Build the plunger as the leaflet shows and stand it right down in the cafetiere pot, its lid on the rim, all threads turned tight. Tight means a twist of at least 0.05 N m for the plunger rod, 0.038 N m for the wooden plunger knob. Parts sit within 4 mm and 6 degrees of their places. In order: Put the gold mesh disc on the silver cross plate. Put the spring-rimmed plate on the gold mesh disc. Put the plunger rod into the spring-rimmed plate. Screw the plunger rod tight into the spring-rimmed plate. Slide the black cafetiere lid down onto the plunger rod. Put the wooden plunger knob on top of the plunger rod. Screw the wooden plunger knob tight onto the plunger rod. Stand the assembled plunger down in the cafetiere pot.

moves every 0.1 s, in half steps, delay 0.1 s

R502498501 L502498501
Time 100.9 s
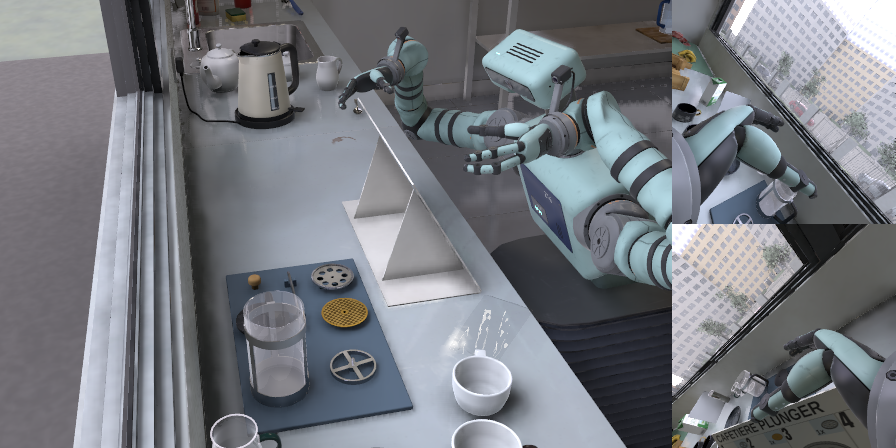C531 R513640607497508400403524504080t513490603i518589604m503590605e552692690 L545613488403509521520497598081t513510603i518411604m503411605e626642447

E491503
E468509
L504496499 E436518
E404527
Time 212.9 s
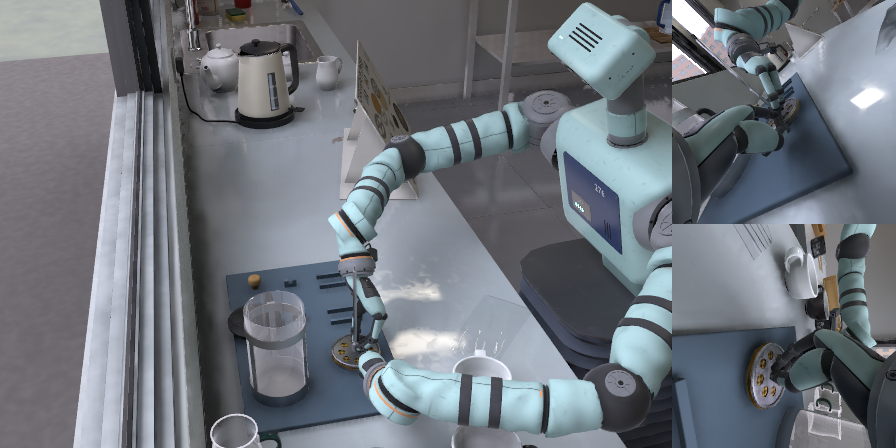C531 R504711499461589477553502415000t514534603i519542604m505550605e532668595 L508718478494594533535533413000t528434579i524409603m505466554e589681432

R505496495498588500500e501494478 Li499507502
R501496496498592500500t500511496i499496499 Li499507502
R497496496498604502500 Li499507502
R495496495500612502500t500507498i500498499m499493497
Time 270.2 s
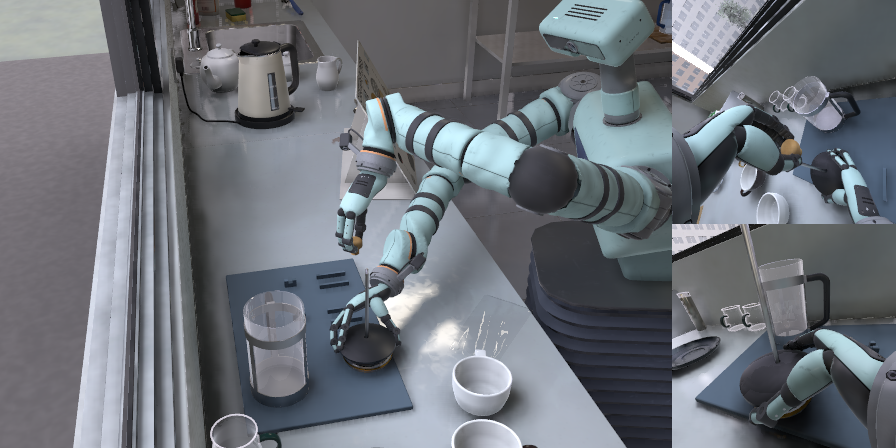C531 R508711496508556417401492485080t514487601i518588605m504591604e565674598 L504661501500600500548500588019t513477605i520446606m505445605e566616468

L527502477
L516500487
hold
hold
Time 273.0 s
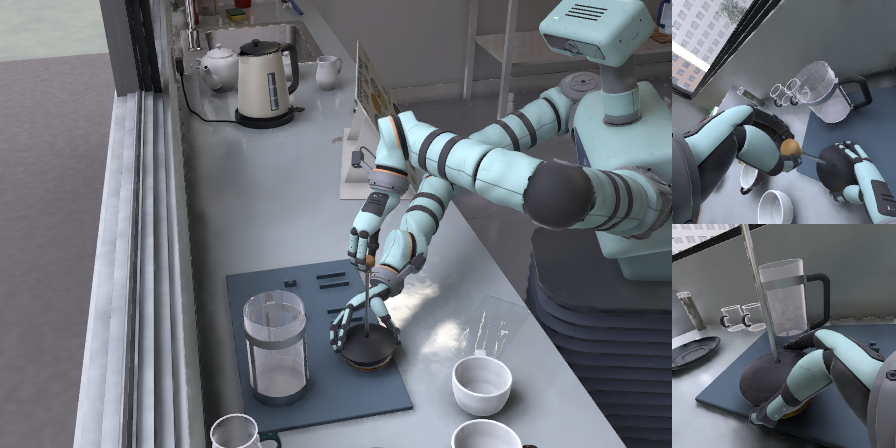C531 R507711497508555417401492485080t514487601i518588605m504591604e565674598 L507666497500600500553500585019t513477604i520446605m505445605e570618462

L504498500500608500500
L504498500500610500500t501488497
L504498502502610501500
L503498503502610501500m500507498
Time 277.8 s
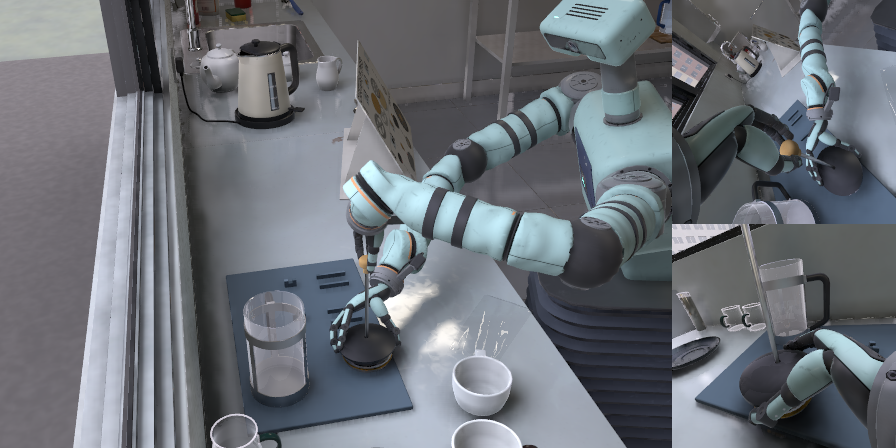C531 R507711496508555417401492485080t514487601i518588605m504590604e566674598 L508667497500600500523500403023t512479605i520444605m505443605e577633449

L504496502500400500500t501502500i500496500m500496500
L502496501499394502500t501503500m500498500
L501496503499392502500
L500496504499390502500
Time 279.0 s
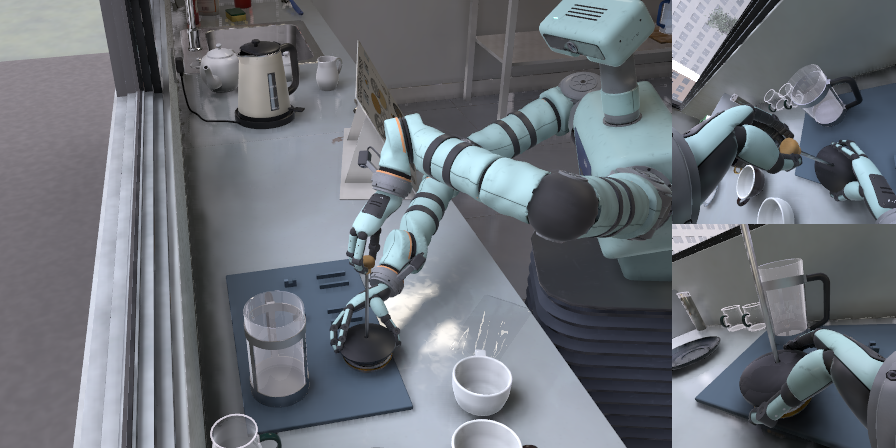C531 R507711496508555417401492485080t514487601i518588605m504590604e565674598 L507667497500600501552499585022t513477605i520444605m506442606e571621459

L504496502498542499500t501489498i499502499m500506498
Rt497503501i499496501m501494501 L504496502498584499500t501485497i499504499m500507498
L504496500500604500500t501486496i499506498
L504496502500608500500m499507498
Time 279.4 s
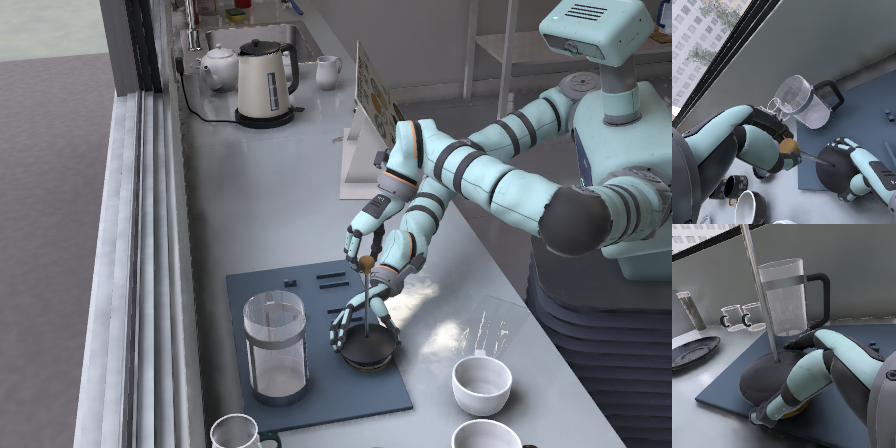C531 R508711496508556417401492486080t514487601i519588604m504591604e565674598 L508667497501600500582499558019t513475605i520444605m506442605e574624455

L504496502500610500500
L504496502502610501500
L502496501502610501500m500508497
L502496501502610501500e511502494
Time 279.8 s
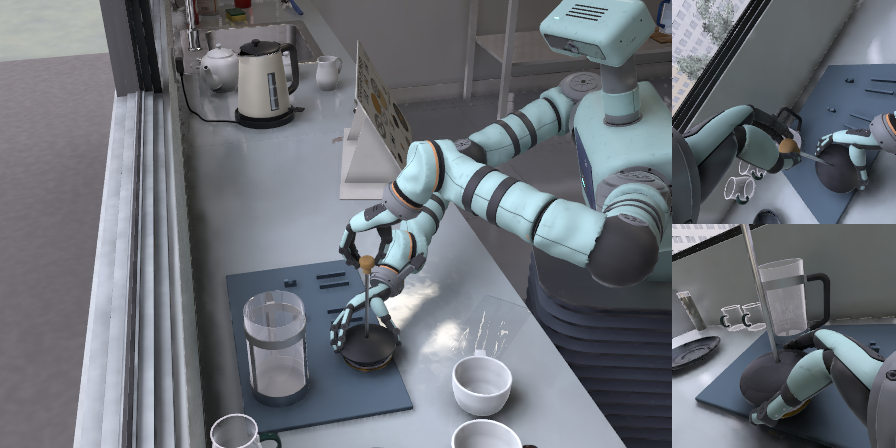C531 R508711496508556417401492486080t513487601i519588604m504591604e565674598 L508667497501600499598499478019t513475604i520444605m505442605e586630445

Rt499503500i498496501 L501496503502610501500
L501496503502608501500t500490497i500504499m500506498
L502496501503608499500t500497499i500501499m500502499
L501496503503602499500t500501500i500499500m500499500
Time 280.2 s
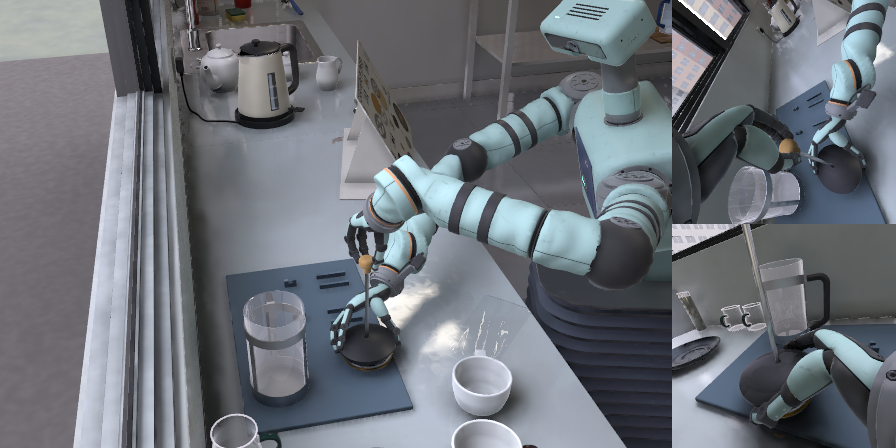C531 R508711496508556417401492486080t513487601i519588604m504590605e566674598 L508667497500600499550499413019t513475604i520445605m505443605e585631445

L501496503502562501500t500501500i500498500m500498500
L503496503500512500500t500501500i500497500m500498500
L503498503498456499500t500501500i500497500m500497500
L503498503498414499500t500503500i500496500m500496500
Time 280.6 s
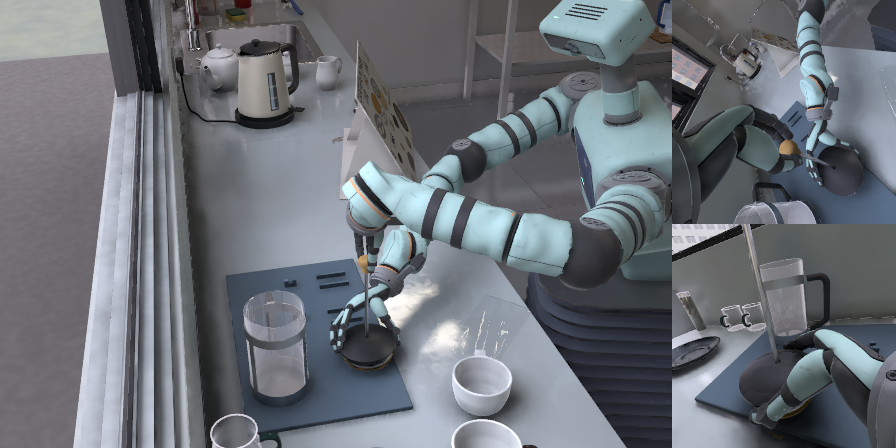C531 R507711496508556417401492485080t514487600i519588604m504590605e566674598 L508667497500600500521500402024t513478605i520442605m505441605e577633449

L504496502500396500500i500498500m500498500
L501496503502392501500t500502499
Rt500503501i497496501 L501496503501392503500t500503500
L501496503499392502500
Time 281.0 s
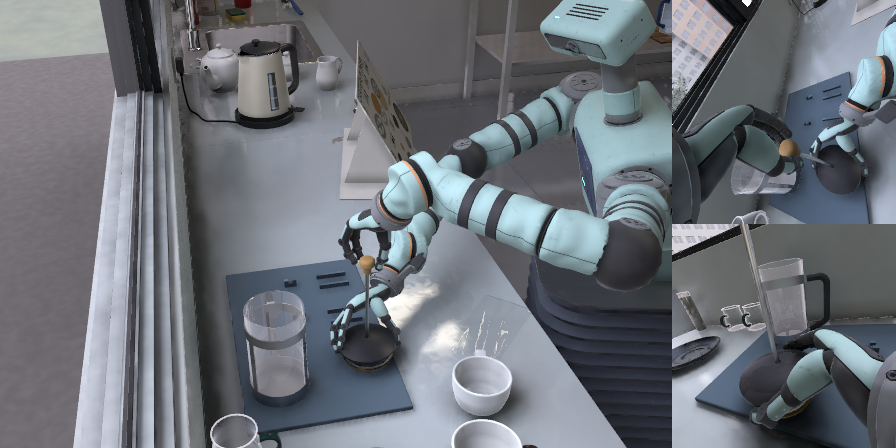C531 R508711496508556417401492486080t514487600i519588604m504590605e566674598 L508667497501600500584499446029t513481604i520440605m505438605e587631444

L499496502499390502500i500499500
L499494502499390502500t499497500i500501501m501503500e455482529
L499494502499390502500t499494500i500503501m501505500
L499494502497390501500i500504500m500505500
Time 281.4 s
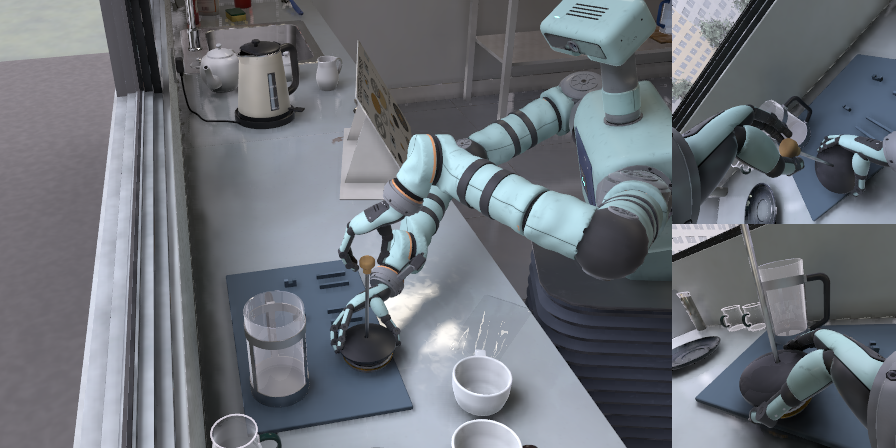C531 R508711496508556417401492485080t514487601i518588604m504590605e566674598 L508667497501600501597499526029t513481605i520440605m505440605e584628447

L499496502497390501500t500495500i500506500m500505500
L500494500495398502500t500495500i500506500m499500500
Rt498502501m501495501 L502494501495438502500t501501500i500505500m500499500
L502494501497488501500t501496499i500501499m500503499
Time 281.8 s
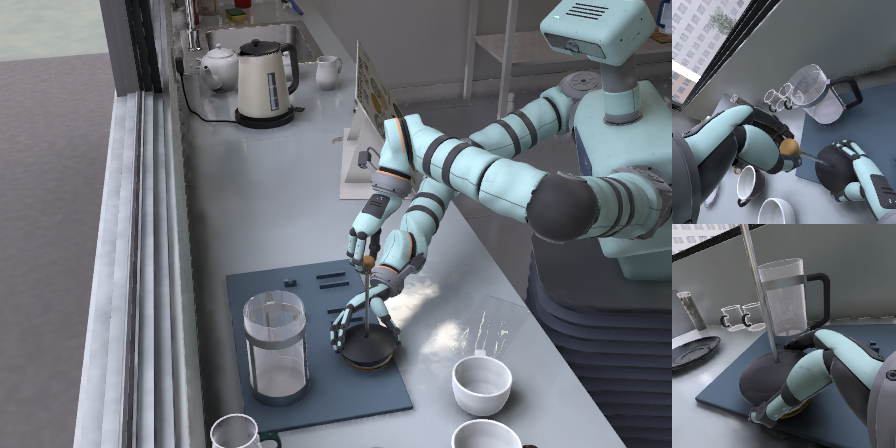C531 R508711496508555417401492485080t515487601i518588604m504590605e566673597 L507667497500600501552500585021t512478605i520445606m505442606e571621459

L504496502498542499500t502491497i499503498m500506498
L504496502500584500500
L504496502500604500500t500491498i499504499
L504496502500610500500t500490497i499505499
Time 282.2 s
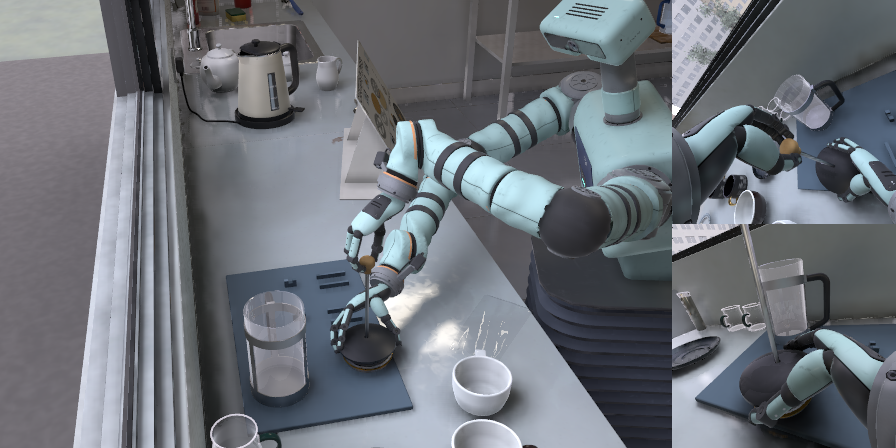C531 R508711496508556417401492485080t514486601i518588604m504590605e566674597 L508667497501600500581499558020t513476604i520445605m505443605e574625455

L503496503500610500500t500489497m500506498
L503496503502610501500t500488497i499506499
L502496501502610501500m500507498
L502496501502610501500
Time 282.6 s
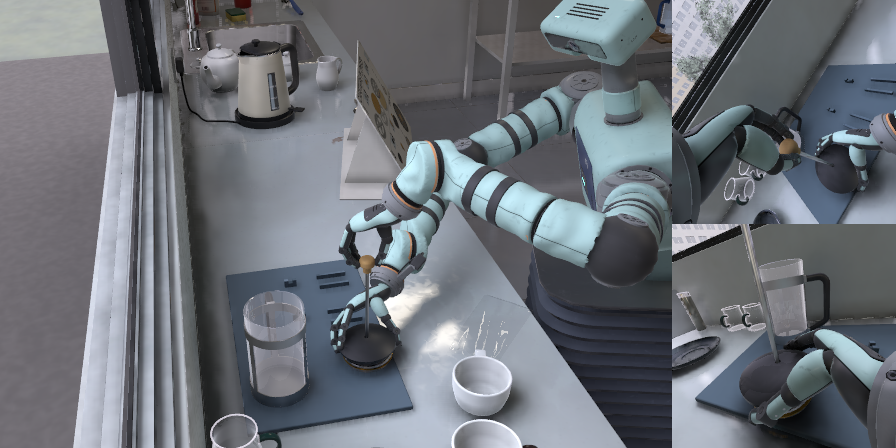C531 R508711496508556417401492486080t514487601i518588604m504590605e566673598 L508667497501600499597499478019t512476604i520445605m505443605e586630445

L502496501502608501500t501487496i499506498e487504505
L502496501503608499500
L502496501502608501500
L501496503502602501500
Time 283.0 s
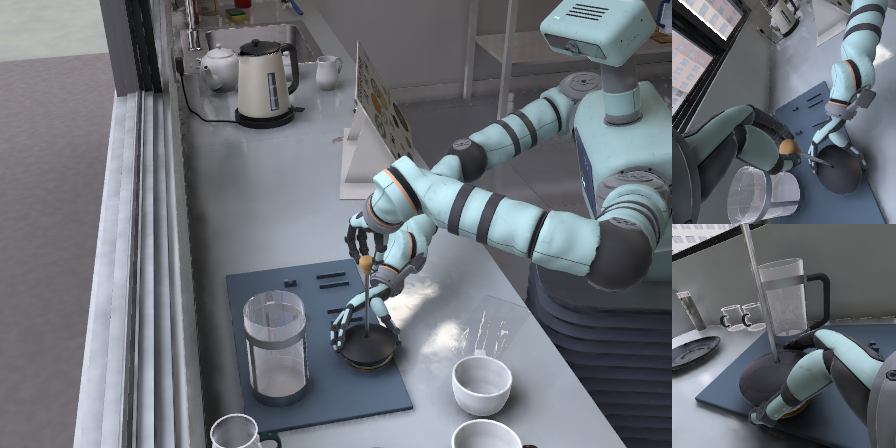C531 R508711496508556417401492486080t514487601i518588604m504590605e566674598 L508667497500600500549500413019t512476604i520446605m505444605e585631445

L503496503500564500500
L503496503
hold
hold
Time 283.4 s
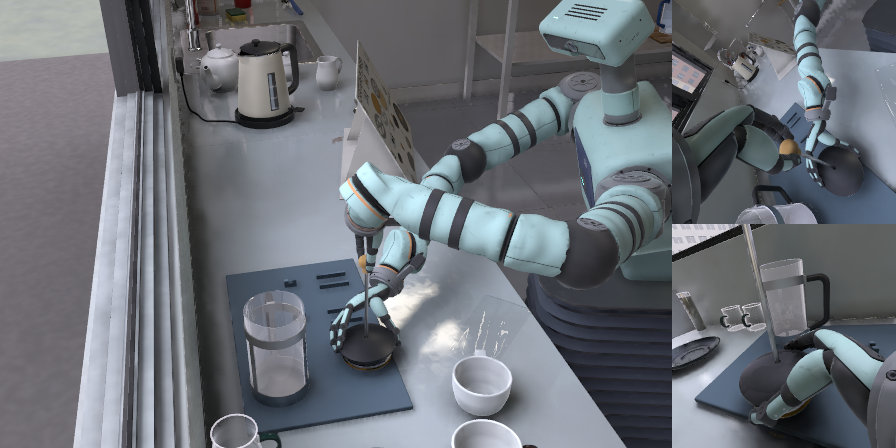C531 R507711496508556417401492486080t514487601i518588604m504590605e566674598 L508667497500600500513500401019t512476604i520446605m505444605e576634450

hold
L501496503500498500500t501490497i500504499m500505498
L503496503500496500500t500497499i500501499m500502499
Rt498504501i498496501 L504496502500496500500t500501500i500499500m500499500
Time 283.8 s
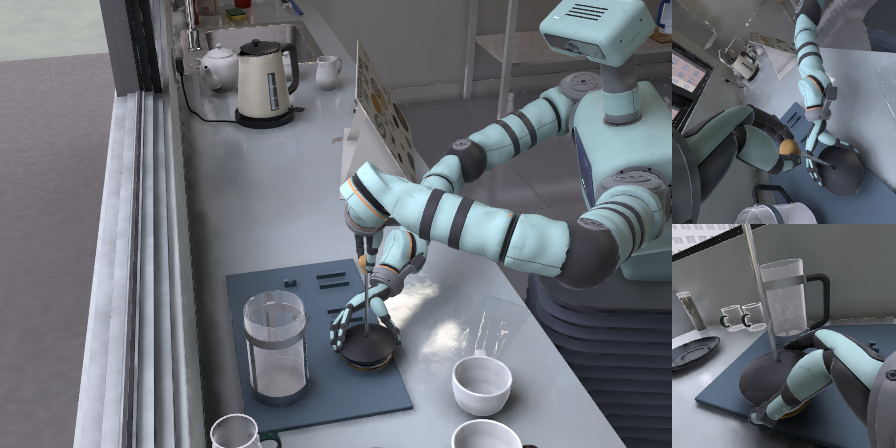C531 R507711496508556417401492486080t514487601i518588604m504590605e566674598 L508667497500600500514500401019t512477604i520446605m505444605e576634450

L504496502500490500500t500501500i500498500m500498500
L503498503500454500500t500501500i500498500m500498500
L501498503498418499500t500501500i500497500m500497500
L502496501500400500500t501502500i500496500m500497500
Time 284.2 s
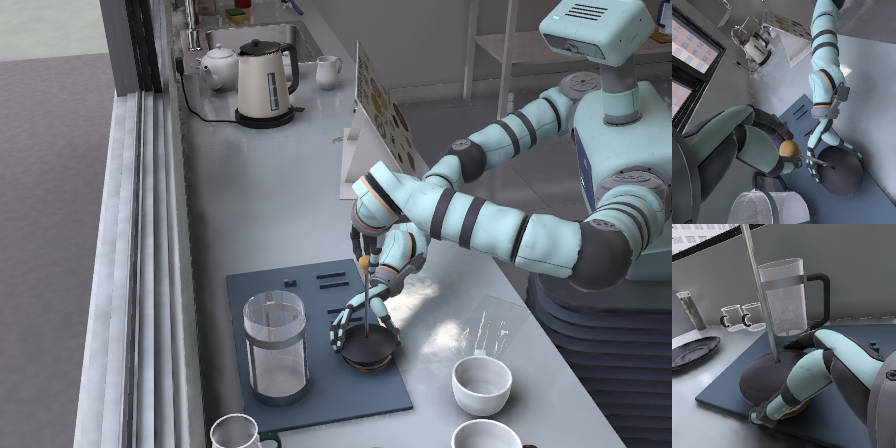C531 R507711496508556417401492485080t514487601i518588604m504590605e566674598 L508667497500600500538500408024t512480604i520444605m505442605e580633448

L501496503499392502500
L501496503499392502500t501502500
L501496503501392503500i500499500
L501496503501390503500
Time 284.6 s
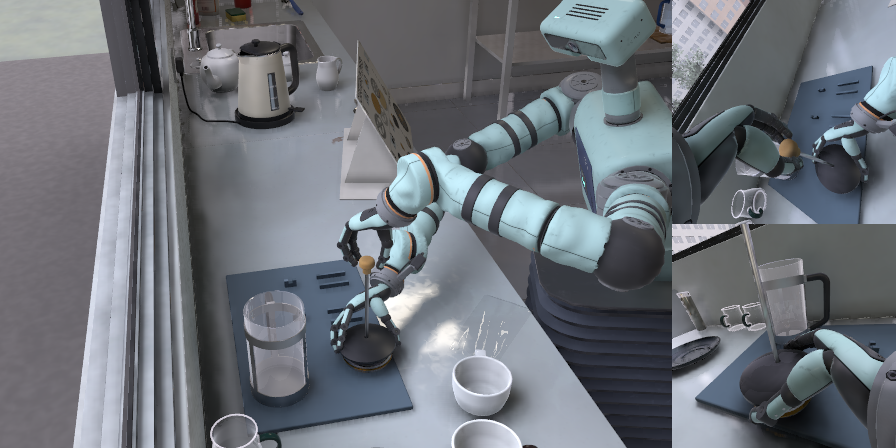C531 R508711496508556417401492485080t514487601i518589604m504591605e566674598 L508667497501600500593499464029t513481604i520440605m505439605e588630444

L499496502499390502500t500497500i500501500m500503500e455482529
L499494502497390501500t500495500i500504500m500505500
L499494502497390501500t500495500
L499496502497390501500t500495500i500504500m501500500
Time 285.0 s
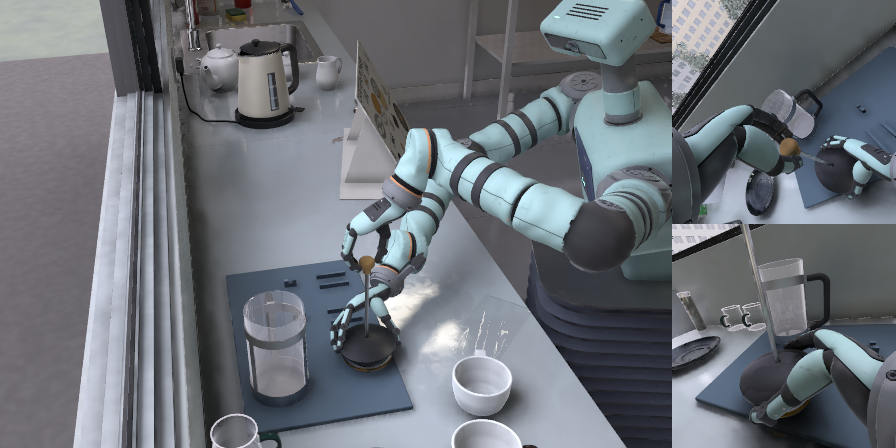C531 R508711496508556417401492485080t514487601i518589604m504591605e566674598 L508667497501600501589498546024t513478604i520442605m505442606e580627450

L502494501496400500500t500498500i500504500
L502494501496440500500i500499500m500502499
L502496501497488501500t501494498i499502499m499505498
L504496502497542501500t501489497i499504499m499507498
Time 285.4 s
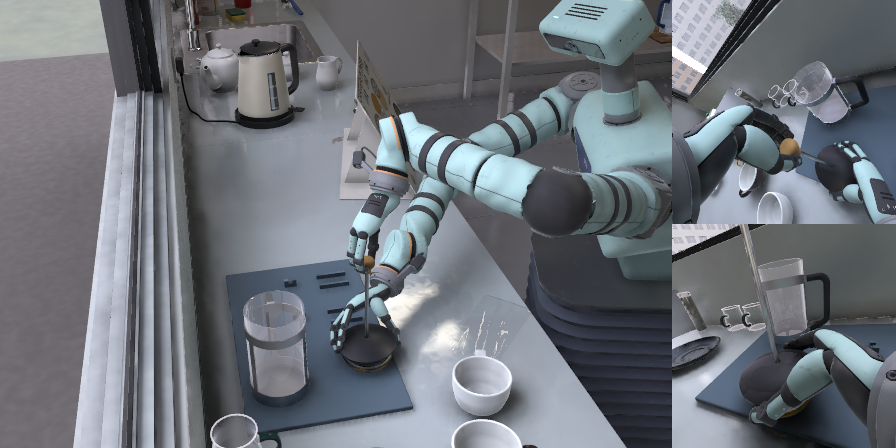C531 R508711496508555417401492485080t514487601i518589604m504591605e566674597 L507667497500600501550499587022t512477605i520443605m506442605e569621461

L504496502498586499500t501491497m500505499
L504496502500604500500t500491498m500505499
L504496502500608500500t500490497i499505498m500506498
L504496502500610500500t501489497m500507498
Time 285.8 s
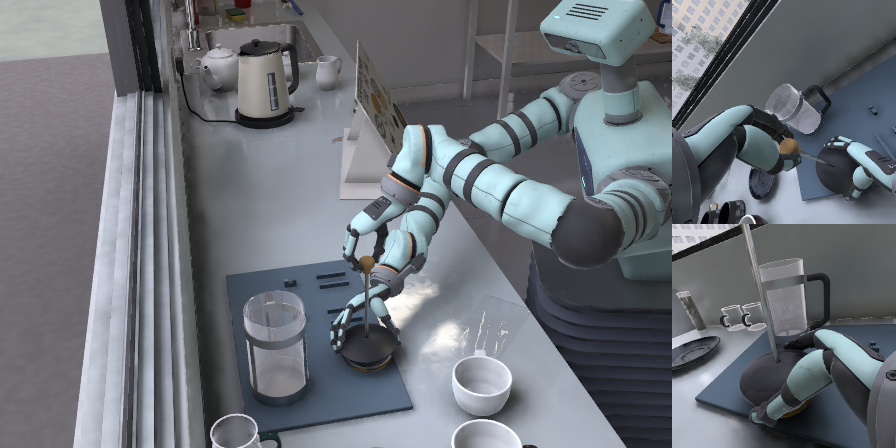C531 R508711496508556417401492486080t514487601i518589604m504591605e566674598 L508667497501600500592499540020t513476604i520444605m505443605e577627451

L503496503502610501500t501488497i499506499
L504496502502610501500
L502496501502608501500
L502498501503608499500
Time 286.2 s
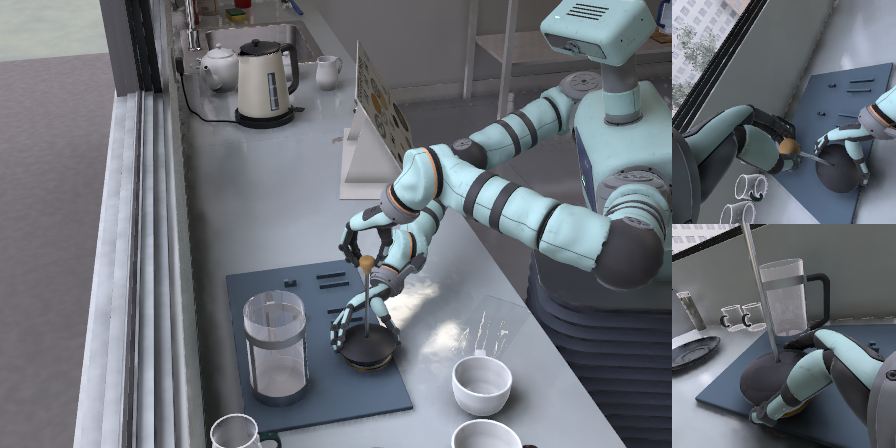C531 R508711496508556417401492486080t514487601i518589604m504591605e566674598 L508667497500600499591499458019t513476604i520444605m505443605e588630444

L502498501503608499500t500491498i500504499m500505499e463508515
L501496503502610501500t500497499i500501499m500502499
L501496503502602501500t501500500i500499500m500499500
L501496503500560500500t500501500i500498500m500498500
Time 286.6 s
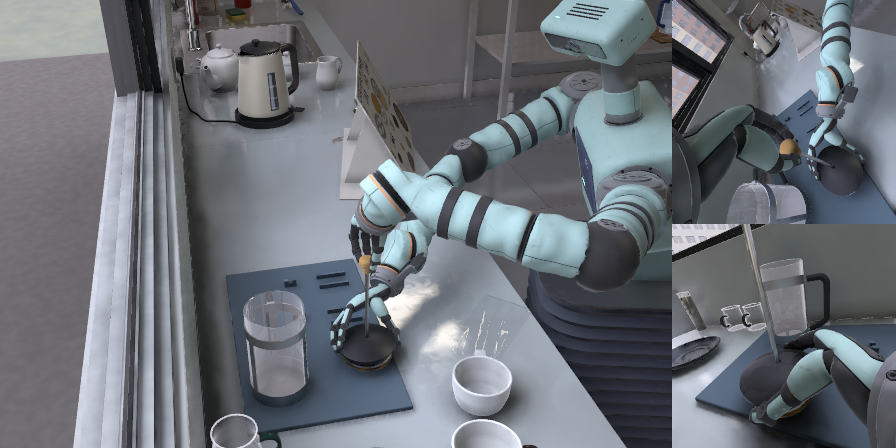C531 R508711496508556417401492486080t514487601i518589604m504591605e566674598 L508667497500600500531500405020t512477605i520445605m505443605e581632447

L503498503498510499500t500501500i500497500m500497500
L506498502498456499500t500501500i500497500m500497500
L504498502498416499500t500502499i500497500m500497500
L502496501500398500500
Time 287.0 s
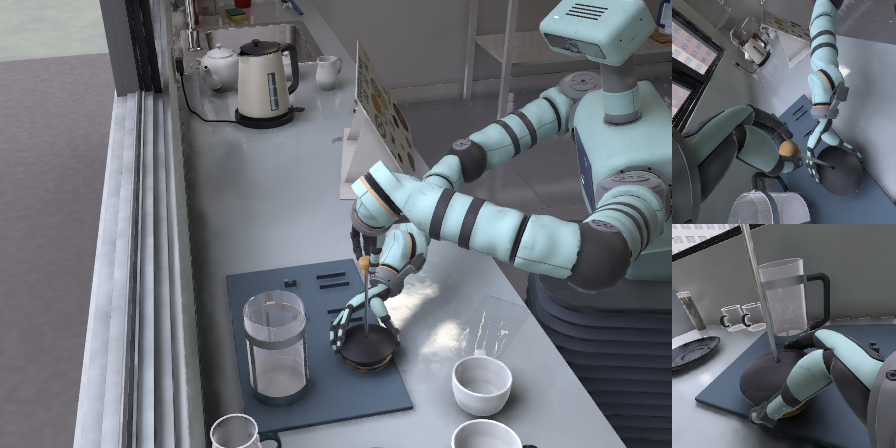C531 R507711496508556417401492485080t514487601i519589604m504591605e566674598 L508667497500600500538500407026t513480605i520442605m505440605e580633448

L501496503499392502500t500502500
L501496503499390502500i500499500
L501494503501390503500
L499496502499390502500t500501500
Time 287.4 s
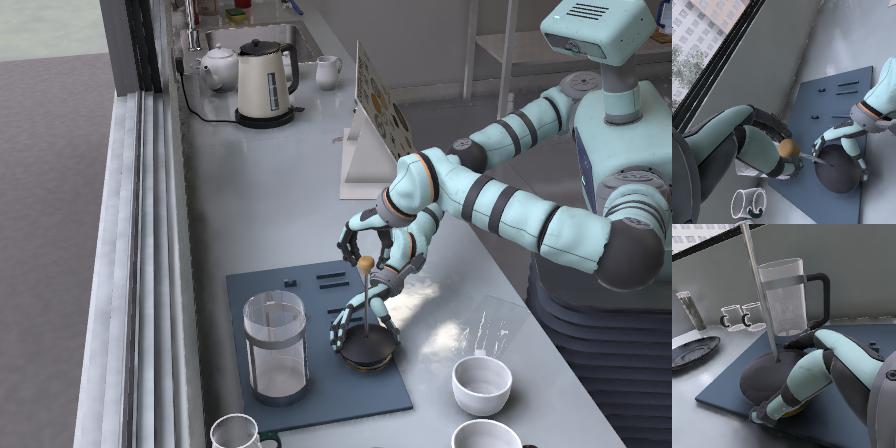C531 R508711496508556417401492486080t514488601i519589604m504591605e566673598 L508667497501600500593499464030t513481604i520440605m505439605e588630444

L499496502499390502500t500497500i500502500m500503500e455484529
Rt498502500 L499494502498390504500t500495500i500504500m500505500
L499494502497390503500m500505500
L499494502497390501500t500496500i500504500m500506500
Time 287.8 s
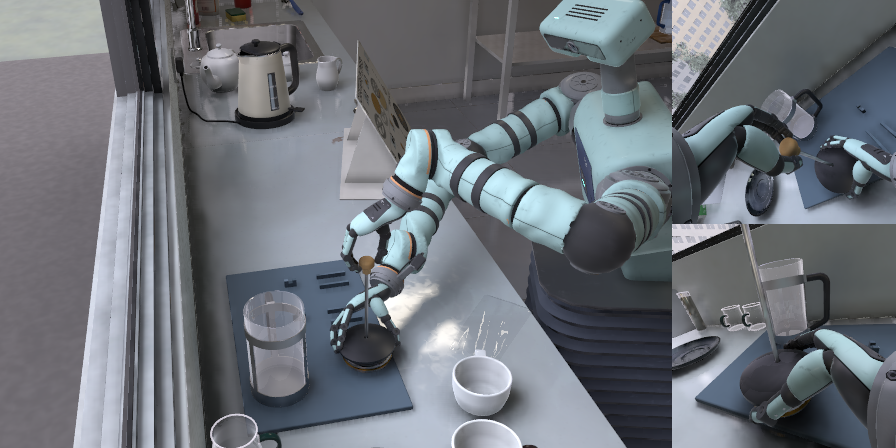C531 R508711496508556417401492485080t514488601i519589604m504591605e565674598 L508667497501600501589499546024t513479604i520442605m505442606e580627449

L502494501497398501500t500496500i500504500m500500499
L502494501496440500500t500499500i500501500m500502499
L501494503496490500500t501493498i499502499m500504498
L504494502497542501500t501489497i499504499m500507498
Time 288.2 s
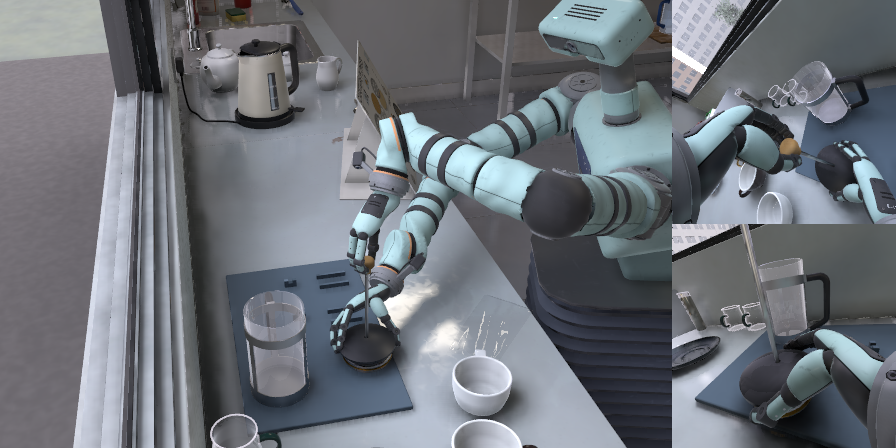C531 R507711496508556417401492485080t514487601i519589604m504590605e565674598 L507667497500600501550499586022t512478605i520444605m505443605e569621461

L504496502500584500500t501491497m500505498
L504496502500602500500t501491497i500505499m500506498
L504496502500608500500t501489497i499506499m500507498
L504496502500610500500t501488497i499506498
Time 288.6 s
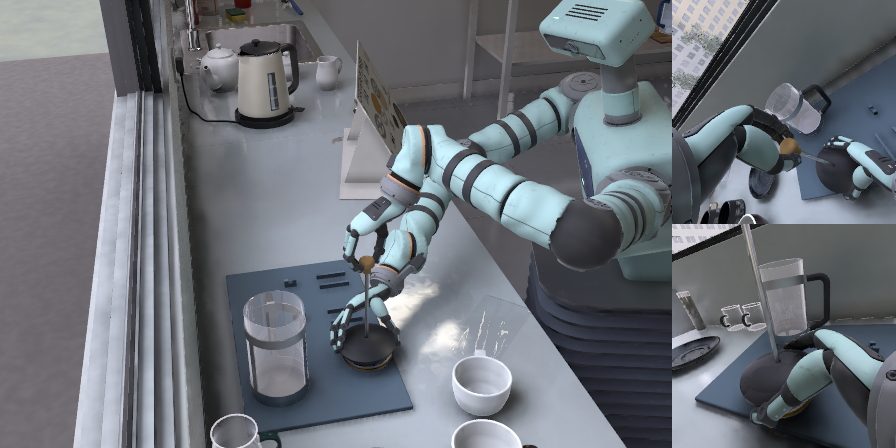C531 R508711496508556417401492486080t513487601i518588604m504590605e565674598 L508667497501600500592499540020t513476604i520444605m505444605e577627452

L503496503502610501500t501487497m500507498
Rt500502501 L502496501502610501500
L502496501502610501500
L502496501504610500500e487502505
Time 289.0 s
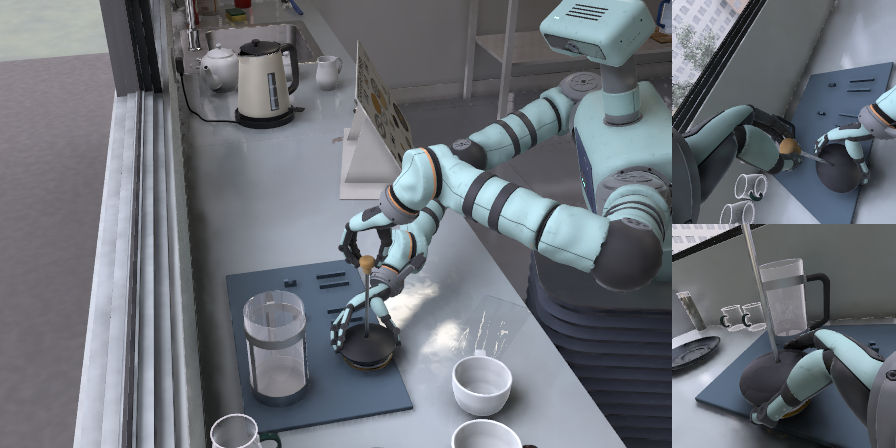C531 R508711496508556417401492486080t514487601i518588604m504590605e565674598 L508667497501600498591499458019t513476604i520444605m505444605e587631444

L501496503503608499500
L501496503502608501500
L504496502502602501500
L504496502502564501500
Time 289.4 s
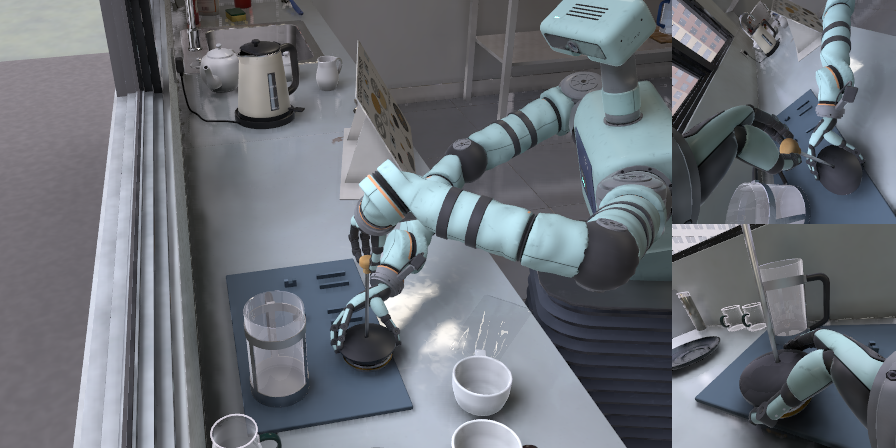C531 R507711497508556417401492486080t514487601i519588604m504590605e566674598 L508667497500600500531500405019t513476604i520445605m505444605e581632447

L503496503500522500500
hold
hold
L502496501498498499500t500490497i500504499m500505498
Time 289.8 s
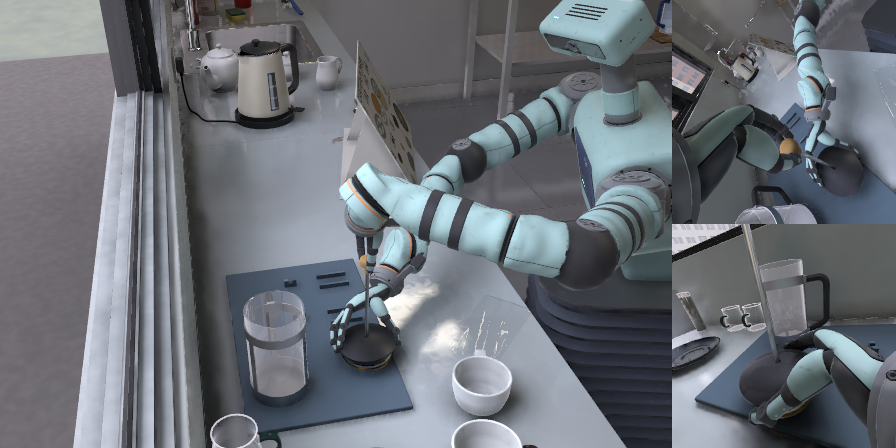C531 R507711497508556417401492486080t514487601i519588604m504590605e566674598 L508667497500600501512501401019t513476604i520445605m505444605e576634450

L502496501500496500500t500497499i500501499m500502499
L503496503500494500500t500501500i500499500m500499500
L504496502500488500500t500501500i500498500
L504496502500454500500t500501500i500497500m500498500
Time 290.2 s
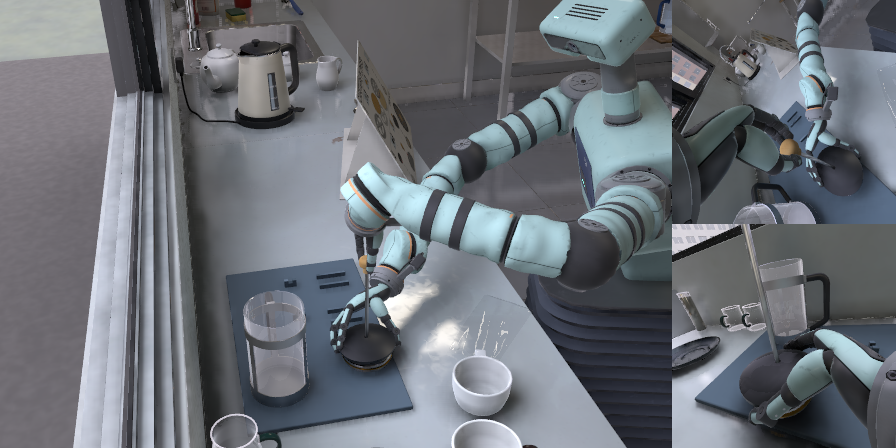C531 R507711497508556417401492486080t514487601i518588604m504590605e566674598 L508667497500600500516500401022t512478605i520444605m505443605e576634449

L503498503498418499500t501501500i500497500m500497500
L503496503497400501500t501503500i500497500m500496500
L501496503499394502500i500499500
L501496503501392503500t500503500
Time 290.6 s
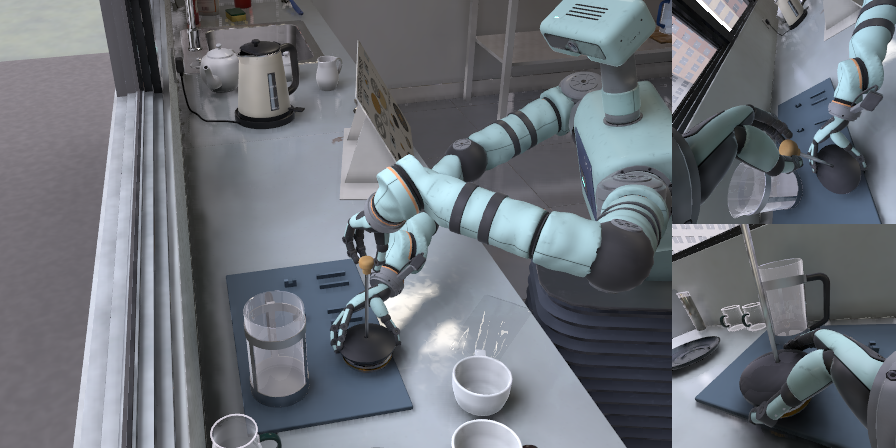C531 R508711496508556417401492486080t514487601i518588604m504590605e566674598 L508667497501600499571499430028t513480605i520441605m505440605e585632445

L501496503501390503500i500499501
L499496502499390502500
L499496502499390502500t500496500i500501501m500503500
L499496502499390502500t500494500i500505500m500505500e441480540
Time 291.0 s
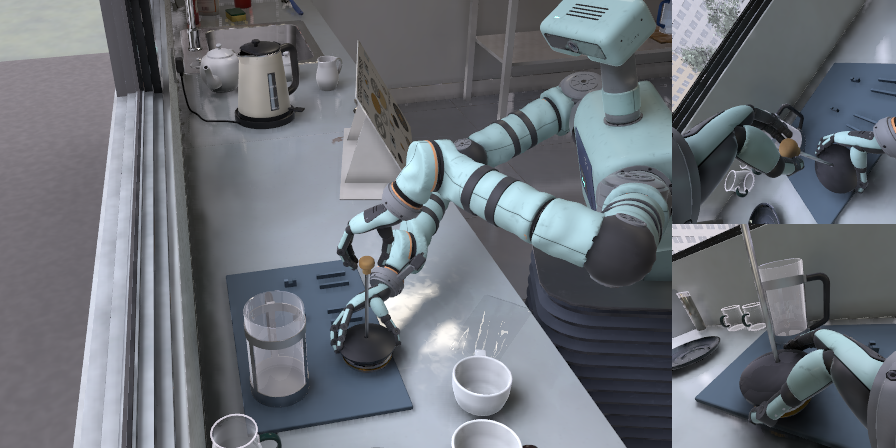C531 R508711496508556417401492486080t514487601i518588604m504590605e566674598 L508667497501600501600499505031t513482605i520440606m505439605e586630445

L499494502497392501500t500494500i500506500m500505500
L502494501496390500500t500495500i500506500m500505500
L502494501496398500500t500500499i500506500m500500499
L501494503495440502500t500495499i499503499m500503499
